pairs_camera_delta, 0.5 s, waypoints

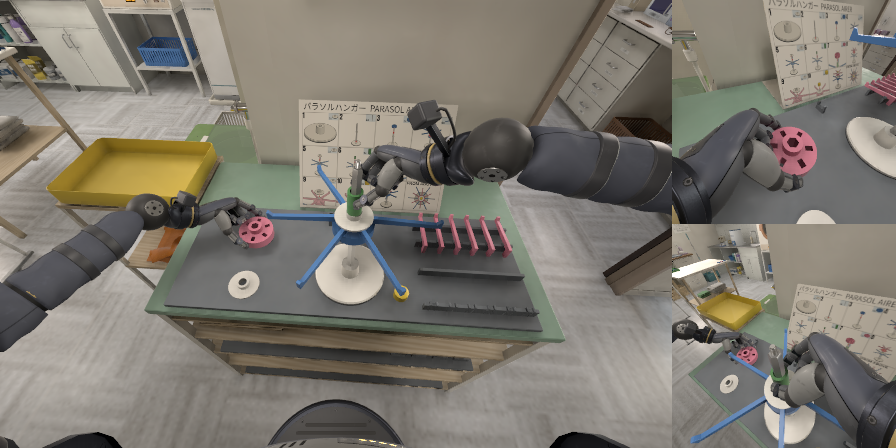R 37 -51 485, -63 60 49, -19 -73 65, 12, tips 16 27 124, 16 63 125, 7 45 63, -10 43 56, -22 42 51. L -210 15 695, 62 62 48, -27 75 -61, 52, tips 15 -2 124, 15 -94 126, 7 -44 63, -10 -42 56, -22 -42 51. Base. Head 0 51. Camera 630, 0 -63 -78

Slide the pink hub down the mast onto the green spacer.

R: position x=+17 y=-15 z=-12 rotation rx=-0.1 ry=+0.3 rz=+0.3 grip=+11 thumb thumb_x=+0 thumb_y=-10 thumb_z=+0 index index_x=+0 index_y=+10 index_z=+0 middle middle_x=+0 middle_y=-1 middle_z=+3 ring ring_x=+0 ring_y=-1 ring_z=+2 little little_x=+1 little_y=+0 little_z=+0 | L: position x=+38 y=-74 z=-78 rotation rx=+0.0 ry=-0.4 rz=-0.4 grip=-15 thumb thumb_x=+1 thumb_y=-19 thumb_z=+0 index index_x=+1 index_y=+21 index_z=+1 middle middle_x=+0 middle_y=+0 middle_z=+0 ring ring_x=+0 ring_y=+0 ring_z=+0 little little_x=+1 little_y=+1 little_z=+1 | base forward=+0 left=+0 turn_left=+0.0
